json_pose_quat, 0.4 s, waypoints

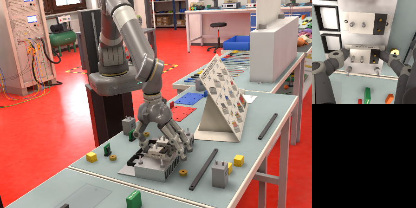R 683 -58 76, 0 1 -100, 75 66 1, 65, tips 0 -45 176, 30 103 172, 0 43 177, -30 104 172. Base. Camera 1642 -448 606, -87 36 -34, 41 91 -8
{"arm": {"position": [0.683, -0.058, 0.076], "rotation": [0.004, -0.415, -0.910, -0.005], "gripper": 0.065, "thumb": [0.000, -0.045, 0.176], "index": [0.030, 0.103, 0.172], "middle": [0.000, 0.043, 0.177], "ring": [-0.030, 0.104, 0.172]}, "base": [0.000, 0.000, 0.000]}

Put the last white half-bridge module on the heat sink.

{"arm": {"position": [0.682, -0.057, 0.084], "rotation": [0.006, -0.414, -0.910, -0.004], "gripper": 0.072, "thumb": [0.000, -0.047, 0.176], "index": [0.030, 0.124, 0.158], "middle": [0.000, 0.047, 0.178], "ring": [-0.030, 0.123, 0.159]}}
